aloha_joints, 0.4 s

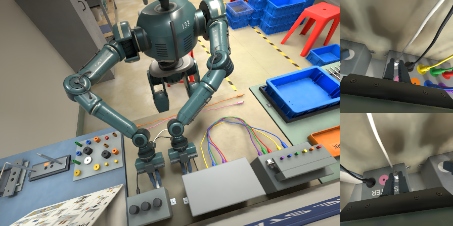R joints 97 40 -125 89 -136 38 -97, 633 -246 855, 69 0 -73, 1 100 1, 12. L joints 87 -16 -120 49 -122 54 -93, 633 -110 854, 70 0 -72, 1 100 0, 12. Torso joints 367. Base. Camera 781 -130 1538, -57 3 -82, 25 96 -14
[1.518, -0.278, -2.086, 0.857, -2.123, 0.945, -1.616, 0.11, 1.684, 0.706, -2.189, 1.561, -2.378, 0.667, -1.694, 0.11, 0.367, 0.000, 0.000, 0.000]

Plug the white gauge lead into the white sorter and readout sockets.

[1.489, -0.308, -2.086, 0.752, -2.114, 0.912, -1.675, 0.00, 1.674, 0.675, -2.187, 1.495, -2.345, 0.637, -1.724, 0.00, 0.367, 0.000, 0.000, 0.000]
